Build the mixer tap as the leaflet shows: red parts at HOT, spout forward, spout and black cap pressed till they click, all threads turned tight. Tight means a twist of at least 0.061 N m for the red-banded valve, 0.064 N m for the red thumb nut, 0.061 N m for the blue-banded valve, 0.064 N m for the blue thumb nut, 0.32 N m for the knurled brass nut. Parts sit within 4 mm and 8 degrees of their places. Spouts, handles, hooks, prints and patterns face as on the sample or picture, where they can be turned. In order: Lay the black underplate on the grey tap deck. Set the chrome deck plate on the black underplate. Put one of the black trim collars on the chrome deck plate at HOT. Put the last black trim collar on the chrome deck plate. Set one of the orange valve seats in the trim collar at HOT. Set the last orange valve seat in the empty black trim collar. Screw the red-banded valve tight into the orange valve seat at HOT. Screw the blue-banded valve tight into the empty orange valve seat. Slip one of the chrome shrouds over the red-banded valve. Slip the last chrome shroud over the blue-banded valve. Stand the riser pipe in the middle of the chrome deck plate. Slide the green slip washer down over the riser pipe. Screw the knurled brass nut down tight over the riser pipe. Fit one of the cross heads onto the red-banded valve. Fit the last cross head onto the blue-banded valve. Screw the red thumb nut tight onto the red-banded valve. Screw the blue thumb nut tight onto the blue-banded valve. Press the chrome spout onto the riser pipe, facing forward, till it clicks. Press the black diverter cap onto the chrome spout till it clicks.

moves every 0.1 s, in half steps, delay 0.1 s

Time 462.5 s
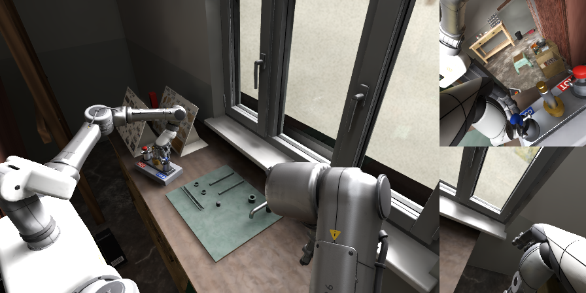C535 R548618328500600501596500527104t509490633i525612635m507613635r489613631e504608246 L420696512500600500569500572016t516467634i526434636m507436635r489453561e368626487

L496498502t502476492m500507497
Lt501476492
Lt501482494i497511496m500505497
Lt500494498i499504499m500502499
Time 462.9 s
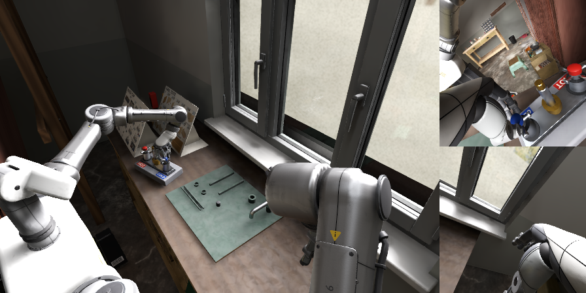C535 R548618328500600501596500527104t509490633i525612635m507613635r489613631e504608246 L420696512500600500571500571017t516468634i526433636m506435634r489453560e368626487

Lt500501500i500499500m500499500
hold
Li500499500m500499500
Lt500501500m500499500
Lt500502500i500497500m500497500
Lt499506500i500492500m500493500r500501503
Lt499506499i499492499m501490500r500501506
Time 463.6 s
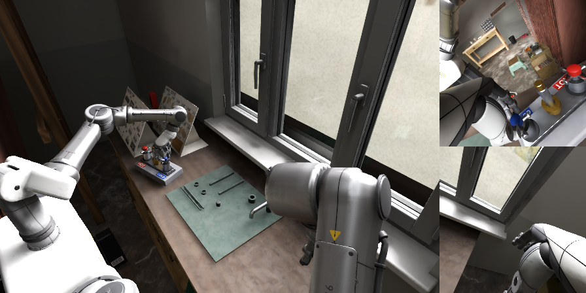C535 R548618328500600501596500527104t509490633i525612635m507613635r489613631e504608247 L420696513500600500571500571023t515470635i527431636m506432635r489453560e368626487

Lt499503499m500493500r500501506
Lm500497501r500501506
Lr500502505
Lm500501500
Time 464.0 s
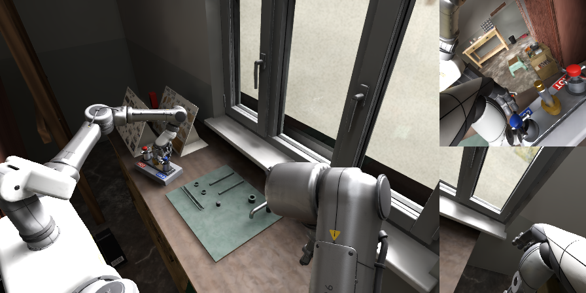C535 R548618328500600501596500527104t509490633i525612635m507613635r489613631e504608247 L420696513500600500571500571035t514475634i526424635m507423636r489455568e368626487

Lr500501502
hold
Li500501500
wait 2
L497476499t500502500i500497500m500498500
L503454496500498500500i500497500
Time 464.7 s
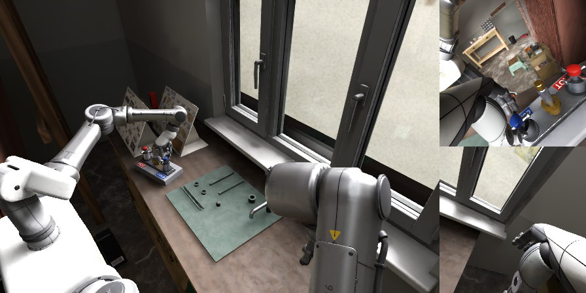C535 R548618328500600501596500527104t509490633i525612635m507613635r489613631e504608247 L420695513500600500571500571034t514475634i526425635m507424635r489457571e368625487

L528456484500488500500m500498500e525480492
L556474470500476500500e547488490
L576490460499468498500e556500492
L583500456497466499500e560510490
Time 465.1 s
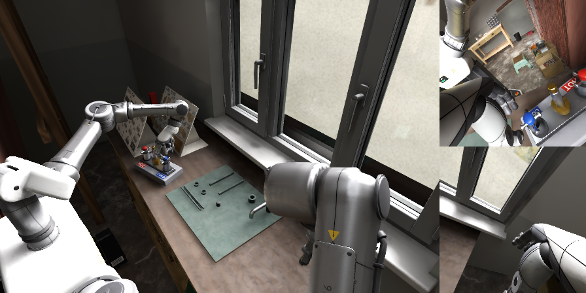C535 R548618328500600501596500527104t509490633i525612635m507613635r489613631e504608247 L429688508500600500561500579038t514477634i526422635m507422635r489457571e375622485

L583504456499466498500e557512489
L585506455499464498500e555512486
L582506454498464496500e556510488
L584506454498466496500e555508484
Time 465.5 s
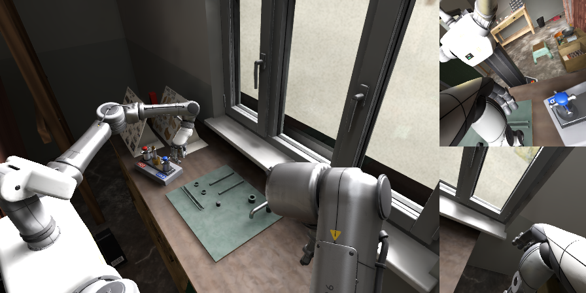C535 R548618328500600501596500527104t509490633i525612635m507613635r489613631e504608247 L447689499500600499538501592038t514477634i526422635m507422635r489457571e387624483

L585506455498466496500
L583506456501464497500
L582508454501464497500
L582506454498464496500e546508479
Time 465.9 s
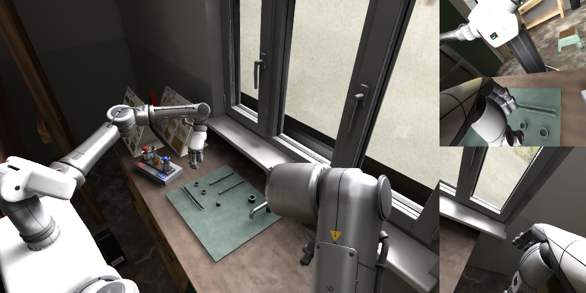C535 R548618328500600501596500527104t509490633i525612635m507613635r489613631e504608247 L466690489501600499513500599038t514477634i526422635m507422635r489457571e397626479

L583506456498464496500e547506477
L583506456500466496500e542506477
L583506456500466496500e541516479
L583506456500464496500e538522481
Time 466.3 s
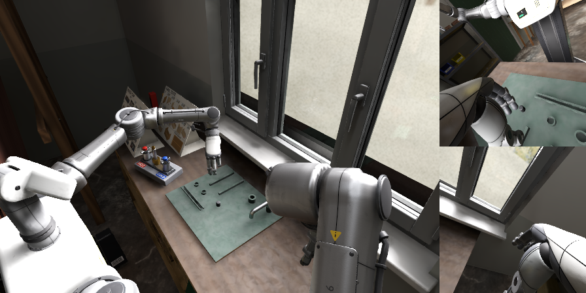C535 R548618328500600501596500527104t509490633i525612635m507613635r489613631e504608247 L488692478503600499483501599038t514477634i526422635m507422635r489457571e406627475

L583508456500464496500
L583506456503466496500
L583506456503466496500
L582504454500464496500e547500463
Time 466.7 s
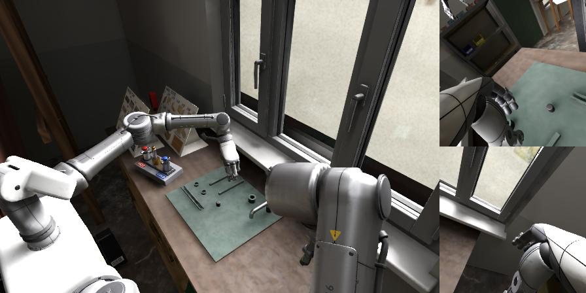C535 R548618328500600501596500527104t509490633i525612635m507613635r489613631e504608246 L505694470503600501461501592038t514477634i526422635m507422635r489457571e416629469

L583504456500464496500
L583506456503464496500
L583506456503464496500
L581506457502466495500e556506443
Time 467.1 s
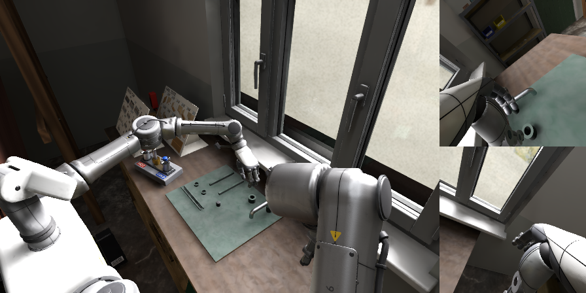C535 R548618328500600501596500527104t509490633i525612635m507613635r489613631e504608247 L523695460504600502438501578038t514477634i526422635m507422635r489457571e427629459

L581506457502466495500
L576506460503468496500
L552516470503476496500
L530522483503486496500
